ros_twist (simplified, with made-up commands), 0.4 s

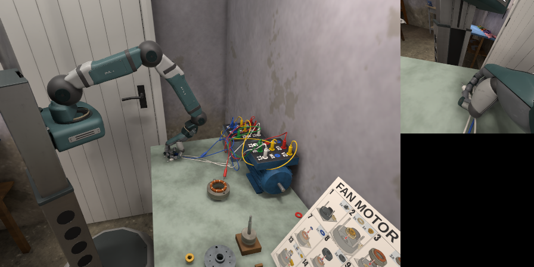R 381 -176 2, -33 -25 -91, -61 79 0, 0, tips 21 37 106, 20 49 102, 7 45 63. Base. Camera -112 -967 657, 56 67 -49, 75 -66 -3

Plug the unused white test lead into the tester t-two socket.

twist: {linear: {x: 0.001, y: -0.003, z: 0.014}, angular: {x: 0.00, y: 0.00, z: 0.00}}
gripper: {position: 0.000}
thumb: {thumb_x: 0.000, thumb_y: 0.000, thumb_z: 0.000}
index: {index_x: -0.001, index_y: -0.005, index_z: -0.003}
middle: {middle_x: 0.000, middle_y: 0.000, middle_z: 0.000}
cmd_vel: {linear: {x: 0.000, y: 0.000}, angular: {z: 0.000}}
